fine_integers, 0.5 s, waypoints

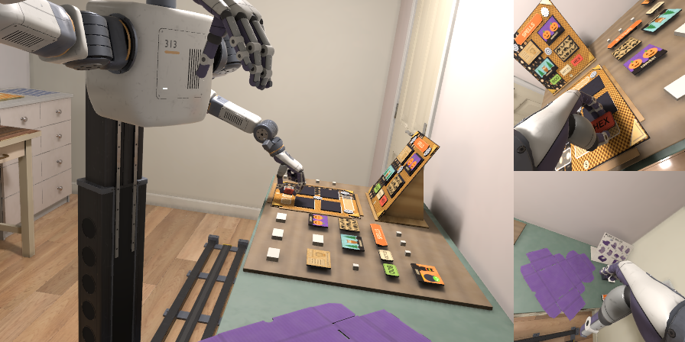R 478 -261 479, 0 0 -100, 100 0 0, 96, tips 15 -12 123, 21 106 124, 4 106 125, -13 107 122, -28 104 102. L 180 513 56, 0 0 -100, -89 -45 0, 30, tips 15 -25 125, 24 -69 126, 6 -70 125, -10 -40 64, -21 -39 58. Base. Camera 884 -794 517, -52 81 -26, 82 56 10
47785,-26071,47853,-22224,-22191,-13,9600,1496,-1207,12305,2111,10566,12423,396,10633,12532,-1254,10669,12162,-2815,10436,10222,18008,51332,5646,26757,-16436,43,2959,1494,-2470,12466,2398,-6861,12579,611,-6996,12530,-987,-4003,6375,-2140,-3928,5789,0,0,0

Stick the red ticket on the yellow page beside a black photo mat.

47808,-26059,47847,-22225,-22190,-16,9600,1492,-1200,12307,2112,10562,12425,393,10631,12533,-1256,10666,12164,-2816,10434,10224,16903,52239,3166,26766,-16423,18,2703,1498,-2653,12442,2385,-6731,12559,611,-6952,12503,-991,-4011,6349,-2069,-3928,5812,-3,16,0
